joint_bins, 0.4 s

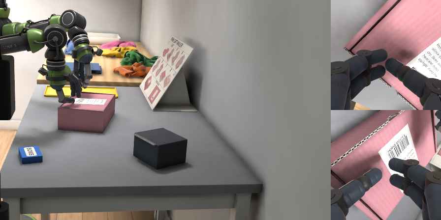R joints -17 -9 112 2 -102 -51, 423 -37 890, 25 63 -74, 27 69 67, 8, tips 0 -13 145, 12 12 148, -12 12 148. L joints -14 -12 119 20 -73 145, 425 102 903, 3 4 -100, 66 -75 -1, 0, tips 0 8 144, 12 -7 146, -12 -7 146. Torso joints 696. Base. Camera 795 -1470 1284, -3 96 -28, 100 6 7

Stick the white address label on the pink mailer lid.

163 120 149 149 123 99 126 128 119 128 128 138 127 128 138 127 162 116 155 159 101 55 120 128 141 128 128 115 128 128 115 128 128 128 128 128
